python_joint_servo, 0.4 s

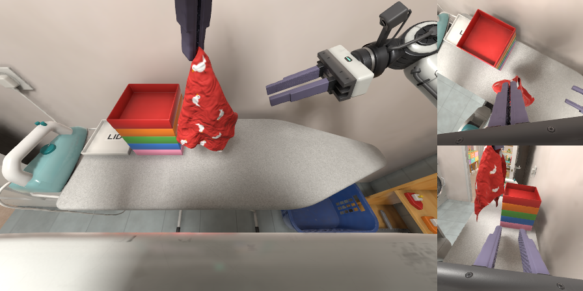R joints 56 58 -42 98 -49 73 122, 459 -137 1115, 0 91 -41, 100 0 0, 34. L joints 139 11 -95 87 -58 104 -69, 394 40 1245, 24 18 -95, 60 -80 0, 3. Torso joints 384. Base. Head 0 55. Camera 142 0 1342, 57 0 -82, 0 -100 0
right.servo_j([0.984, 1.017, -0.734, 1.715, -0.863, 1.277, 2.123])
right.gripper.move(0.034)
left.servo_j([2.433, 0.185, -1.664, 1.515, -1.015, 1.808, -1.202])
left.gripper.move(0.003)
torso.move(0.384)
base.move(0.000, 0.000, 0.000)
head.move(0.001, 0.959)

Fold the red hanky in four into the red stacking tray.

right.servo_j([0.969, 1.034, -0.724, 1.721, -0.846, 1.278, 2.109])
left.servo_j([2.394, 0.192, -1.619, 1.513, -1.102, 1.768, -1.422])
left.gripper.move(0.006)
head.move(-0.001, 0.958)
